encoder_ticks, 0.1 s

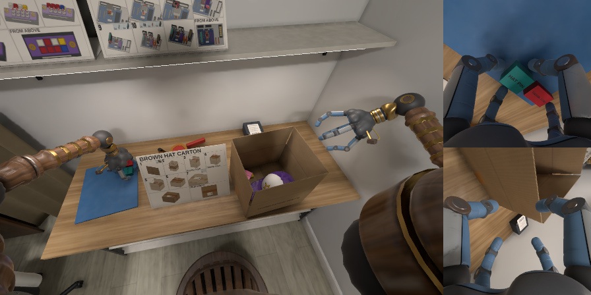R joints 95 68 -81 88 112 -89 -33, 553 -584 318, 23 67 -71, 84 24 50, 99, tips 0 -60 179, 59 0 179, 0 59 179, -60 0 179. L joints 51 75 -115 72 82 -62 -58, 724 430 31, 0 0 -100, -11 99 1, 65, tips 0 42 179, 43 0 179, 0 -43 179, -114 0 176. Torso joints 448. Base. Camera 111 -15 907, 61 -11 -78, -18 -98 0
3128,2820,1125,3047,3318,1034,1667,99,0,-60,179,59,0,179,0,59,179,-60,0,179,2632,2899,743,2865,2978,1339,1392,65,0,42,179,43,0,179,0,-43,179,-114,0,176,448,0,0,2048

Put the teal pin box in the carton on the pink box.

3128,2820,1125,3046,3318,1034,1667,100,0,-60,179,60,0,179,0,60,179,-60,0,179,2634,2900,742,2868,2976,1339,1394,65,0,42,179,42,0,179,0,-43,179,-118,0,175,448,0,0,2048
